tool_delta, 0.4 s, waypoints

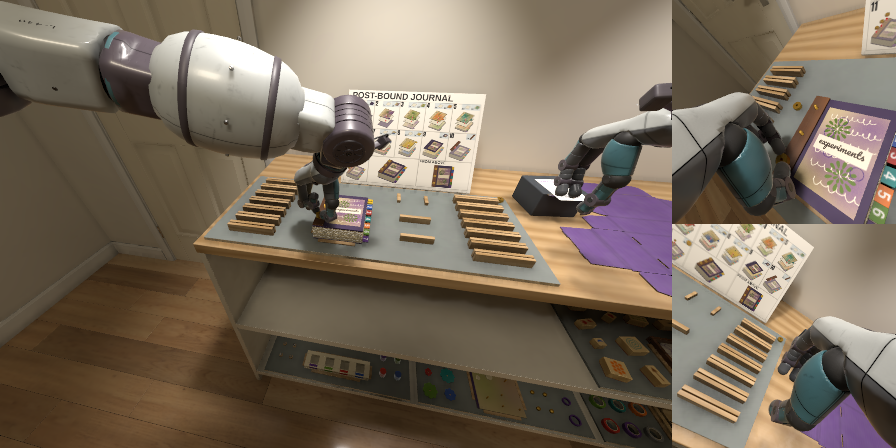R 449 240 400, 0 100 0, 19 0 98, 40, tips 22 28 153, 30 88 154, 6 88 154. L -41 353 491, 3 100 -4, 70 -5 -71, 3, tips 23 -40 133, 27 -74 135, 9 -54 83. Base. Camera 413, 0 61 79, 100 0 0

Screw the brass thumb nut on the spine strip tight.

R500501500500500500501t500500500m500500500 L503498501502496603497t501494498i501508497m500499496 B500500500
